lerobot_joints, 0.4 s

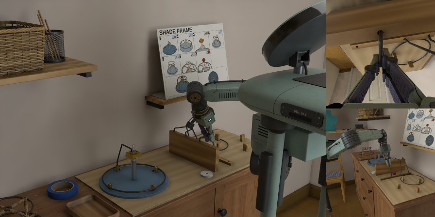R joints 64 112 -83 116 92 -104 142, 671 -127 119, 10 -45 -89, 99 1 11, 4. Torso joints 589. Camera -608 977 761, 79 -53 -29, -56 -83 1
{"j1.pos": 64.3, "j2.pos": 112.1, "j3.pos": -82.9, "j4.pos": 116.4, "j5.pos": 91.5, "j6.pos": -103.6, "j7.pos": 141.8, "grip.pos": 3, "t1.pos": 589.4}

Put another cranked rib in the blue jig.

{"j1.pos": 62.0, "j2.pos": 112.0, "j3.pos": -84.1, "j4.pos": 113.0, "j5.pos": 92.5, "j6.pos": -105.3, "j7.pos": 133.3, "grip.pos": 0, "t1.pos": 589.4}
